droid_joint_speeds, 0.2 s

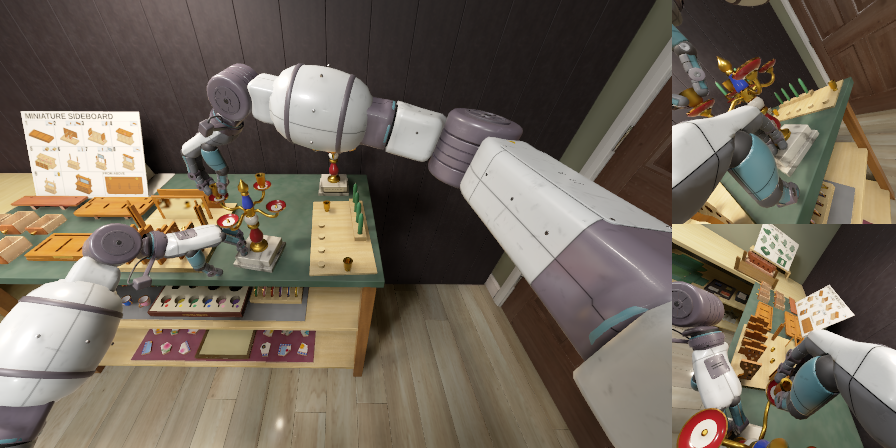R joints 116 30 -79 86 80 -63 12, 846 17 228, 0 0 -100, 70 71 0, 13, tips 21 41 153, 34 74 154, 8 75 154. L joints 65 28 -31 94 79 -65 -42, 769 40 42, 13 -34 -93, -30 89 -36, 61, tips 22 -17 153, 30 -99 155, 6 -99 154. Torso joints 417. Base. Head -24 40. Camera 218 -36 560, 71 -32 -64, -41 -91 0

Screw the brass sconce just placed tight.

[0.12, -0.06, -0.18, 0.30, -0.94, -0.44, 1.99, 1.00, 0.000, 0.000, 0.000, 0.000, 0.000, 0.000, 0.000, 0.000, 0.000, 0.00, 0.00, 0.00, 0.00, 0.00, 0.00, 0.00, 0.52, 0.000, 0.000, 0.000, 0.000, 0.000, 0.000, 0.000, 0.000, 0.000, 0.000, 0.000, 0.000, 0.00, 0.00, 0.00]
